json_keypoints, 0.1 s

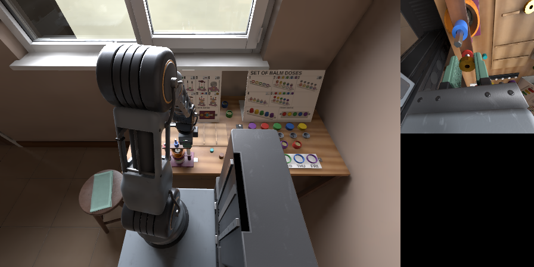R 7 -317 909, 0 0 -100, 1 -100 0, 27. Base. Head -89 54. Camera -59 94 1547, 1 -58 -81, -100 -2 0
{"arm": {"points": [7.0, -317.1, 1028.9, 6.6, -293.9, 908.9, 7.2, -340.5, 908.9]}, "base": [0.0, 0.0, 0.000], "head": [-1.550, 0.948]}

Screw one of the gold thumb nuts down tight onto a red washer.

{"arm": {"points": [7.0, -317.1, 1023.9, 6.6, -298.8, 903.8, 7.0, -335.6, 903.9]}}
